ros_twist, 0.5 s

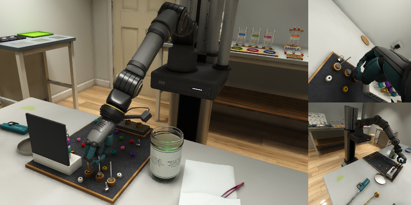R 711 18 803, 12 -2 -99, 98 -18 13, 0, tips 15 32 90, 16 44 92, 5 36 61. Base. Camera 1128 350 1201, -84 -37 -40, -42 90 4

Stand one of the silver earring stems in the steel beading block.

twist: {linear: {x: -0.001, y: 0.000, z: 0.039}, angular: {x: 0.00, y: 0.00, z: 0.00}}
gripper: {position: 0.000}
thumb: {thumb_x: 0.000, thumb_y: 0.000, thumb_z: 0.000}
index: {index_x: 0.000, index_y: 0.000, index_z: 0.000}
middle: {middle_x: 0.000, middle_y: 0.000, middle_z: 0.000}
cmd_vel: {linear: {x: 0.000, y: 0.000}, angular: {z: 0.000}}
